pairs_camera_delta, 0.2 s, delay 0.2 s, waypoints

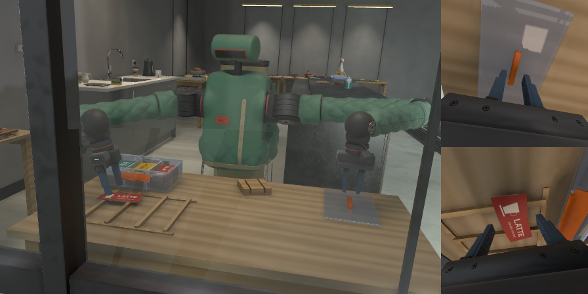R -338 125 1173, 21 95 22, 11 -25 96, 79. L 420 135 1188, -4 97 25, -97 -10 24, 30. Base. Camera 1271, 4 -97 -25

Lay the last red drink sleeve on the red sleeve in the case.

R: position x=-1 y=+21 z=+6 rotation rx=-0.4 ry=-0.3 rz=-0.3 | L: position x=+0 y=+0 z=+0 rotation rx=+0.0 ry=+0.2 rz=+0.1 | base forward=+0 left=+0 turn_left=+0.0
